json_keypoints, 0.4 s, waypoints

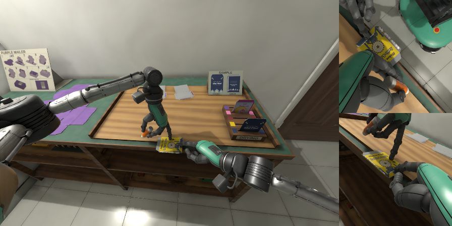R 420 49 752, -3 48 -88, 73 61 31, 0, tips 33 78 95, 31 113 120, 6 40 64, -9 38 59, -22 37 54. L 448 232 826, -22 59 -78, 9 80 59, 12, tips 16 -32 124, 21 -59 127, 4 -58 126, -17 -141 102, -20 -37 55. Base. Head 18 29. Camera 189 27 1203, 69 27 -67, 30 -95 -7
{"right": {"points": [424.0, -8.7, 856.8, 413.0, 42.7, 748.5, 427.6, 54.9, 754.6], "thumb": [33.1, 78.2, 94.7], "index": [30.7, 113.0, 120.2], "middle": [5.5, 40.1, 63.6], "ring": [-9.4, 37.7, 58.6], "little": [-21.9, 37.2, 54.4]}, "left": {"points": [474.7, 160.7, 919.2, 449.4, 244.4, 835.5, 446.5, 218.8, 816.9], "thumb": [15.6, -31.6, 123.9], "index": [21.1, -59.1, 126.9], "middle": [4.0, -57.6, 125.7], "ring": [-16.9, -141.1, 101.6], "little": [-20.4, -37.3, 54.7]}, "base": [0.0, 0.0, 0.000], "head": [0.315, 0.511]}

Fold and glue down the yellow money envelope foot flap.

{"right": {"points": [415.0, 1.7, 880.2, 409.2, 50.1, 770.0, 424.2, 61.7, 776.2], "thumb": [33.1, 79.5, 94.1], "index": [28.9, 109.1, 122.2], "middle": [5.5, 39.7, 64.2], "ring": [-9.4, 37.7, 58.5], "little": [-21.7, 37.2, 54.5]}, "left": {"points": [474.6, 159.2, 912.5, 448.1, 240.9, 828.0, 446.1, 225.2, 815.8], "thumb": [16.5, -42.9, 120.7], "index": [20.6, -50.7, 123.9], "middle": [4.1, -52.9, 123.3], "ring": [-19.2, -140.0, 102.7], "little": [-20.2, -36.7, 55.3]}, "base": [0.0, 0.3, 0.001], "head": [0.305, 0.512]}
